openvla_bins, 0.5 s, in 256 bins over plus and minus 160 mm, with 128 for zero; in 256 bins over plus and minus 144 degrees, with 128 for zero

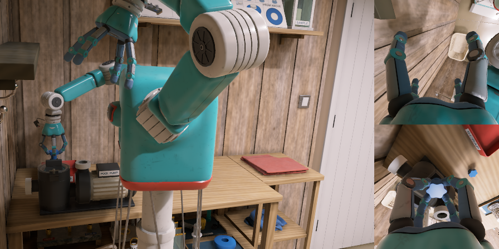R -547 112 1506, -5 97 24, 93 -4 35, 30, tips 0 -22 122, 22 0 123, 0 21 122, -22 0 122. L -176 -108 722, -42 91 0, 24 12 96, 126, tips 0 73 123, 73 0 123, 0 -73 123, -73 0 123. Base. Camera 709, 6 -97 -23

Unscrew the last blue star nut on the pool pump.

128 128 128 126 153 134 98 128 114 131 146 128 132 128 147 132 110 128 132 128 128 128 128 128 128 255 128 128 128 128 128 128 128 128 128 128 128 128 128 128 128
